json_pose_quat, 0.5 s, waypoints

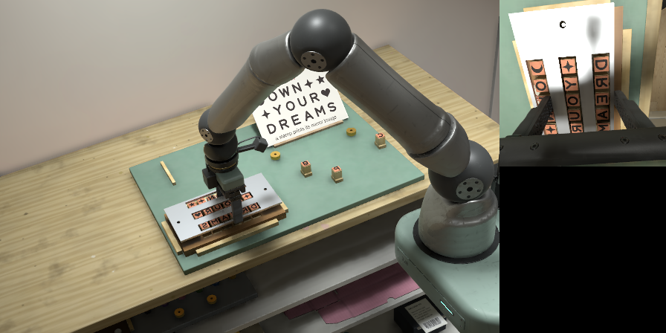R 391 -340 66, 0 -7 -100, 0 100 -7, 84. Base. Camera 726 836 1107, -25 -75 -61, -91 40 -12
{"arm": {"position": [0.391, -0.340, 0.066], "rotation": [0.000, 0.002, -0.999, 0.034], "gripper": 0.084}, "base": [0.000, 0.000, 0.000]}

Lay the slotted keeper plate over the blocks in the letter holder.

{"arm": {"position": [0.391, -0.338, 0.060], "rotation": [0.002, 0.002, -0.993, 0.115], "gripper": 0.074}}
